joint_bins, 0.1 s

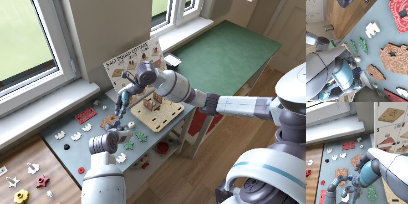R joints 78 6 -40 97 44 -98 90, 725 184 144, -31 67 -67, 80 -21 -57, 21, tips 22 37 153, 29 79 155, 6 79 154. L joints 53 59 -27 116 89 -55 -132, 704 227 98, 85 -36 -40, 52 71 48, 12, tips 25 -35 134, 26 -79 135, 9 -55 82. Torso joints 393. Base. Camera 226 533 926, 42 -50 -75, -72 -69 6

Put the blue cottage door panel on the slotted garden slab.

129 128 127 128 128 128 128 47 128 128 128 128 128 128 128 128 128 128 128 128 128 128 128 128 0 128 128 128 128 128 128 128 128 128 127 128 128 128
